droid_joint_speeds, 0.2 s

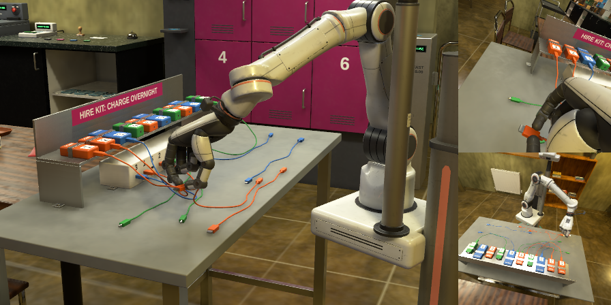R joints -87 13 98 -60 67 88, 206 610 920, -4 24 -97, 100 9 -2, 2, tips 24 50 155, 26 82 157, 9 64 89, -14 61 80, -31 59 72. Torso joints 360. Base. Camera -864 1466 1401, 70 -66 -28, -68 -73 0

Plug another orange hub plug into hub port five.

[0.33, -0.18, -0.01, 0.00, 0.53, 0.08, 1.00, 0.000, 0.000, 0.000, 0.000, 0.000, 0.000, 0.000, 0.000, 0.000, 0.000, 0.000, 0.000, 0.000, 0.000, 0.000, 0.000, 0.000, 0.000, 0.00]
